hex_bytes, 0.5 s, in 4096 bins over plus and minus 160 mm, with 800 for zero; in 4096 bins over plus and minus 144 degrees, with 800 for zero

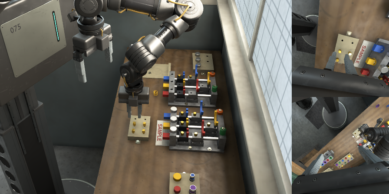R -144 559 822, 0 100 0, 53 0 85, 110. L -43 882 978, 0 100 1, 100 0 -6, 27. Base. Camera 964, 0 63 78, 100 0 0

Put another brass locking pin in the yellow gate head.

8008008008008008000007ED80085F802801809C22800800800
